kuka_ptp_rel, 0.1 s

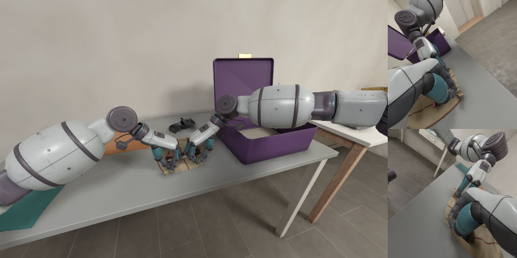R joints -38 126 69 100 132 -55 -62, 727 -178 817, 0 6 -100, -2 100 6, 0, tips 23 52 148, 29 71 152, 6 74 152. L joints 107 33 -64 101 93 -70 -27, 715 -50 823, 0 -8 -100, -2 100 -8, 0, tips 20 -54 151, 30 -66 154, 6 -61 152. Torso joints 241. Base. Head -16 28. Camera 277 -25 1215, 85 -24 -47, -28 -96 0

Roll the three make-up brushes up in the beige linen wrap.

R: PTP_REL {A1 -0.05, A2 0.06, A3 -0.04, A4 0.06, A5 -0.05, A6 0.14, A7 0.05}
R: SET_index({index_x 0.0, index_y -1.0, index_z -0.3})
R: SET_middle({middle_x 0.0, middle_y -0.9, middle_z -0.4})
